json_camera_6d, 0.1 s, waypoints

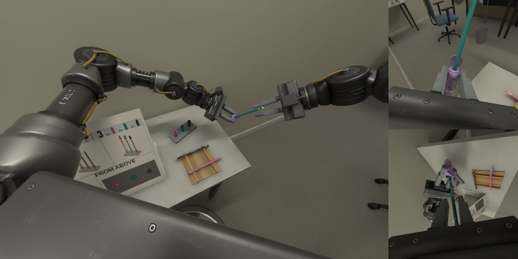R 224 -67 457, -73 19 65, 19 98 -7, 20. L 171 -52 569, 86 45 23, -40 88 -25, 23. Base. Head 14 52. Camera 549, 0 -62 -78
{"right": {"position": [0.224, -0.067, 0.457], "rotation": [0.651, -0.078, 0.755, 0.194, 0.979, -0.066], "gripper": 0.020}, "left": {"position": [0.171, -0.052, 0.569], "rotation": [0.312, -0.121, -0.942, -0.399, 0.883, -0.246], "gripper": 0.023}, "base": [0.000, 0.000, 0.000], "head": [0.249, 0.901]}

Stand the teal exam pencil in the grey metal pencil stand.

{"right": {"position": [0.226, -0.069, 0.476], "rotation": [0.276, 0.008, 0.961, 0.189, 0.980, -0.062], "gripper": 0.020}, "left": {"position": [0.171, -0.053, 0.570], "rotation": [0.311, -0.122, -0.942, -0.399, 0.883, -0.246], "gripper": 0.000}, "base": [0.000, 0.000, 0.000], "head": [0.237, 0.901]}
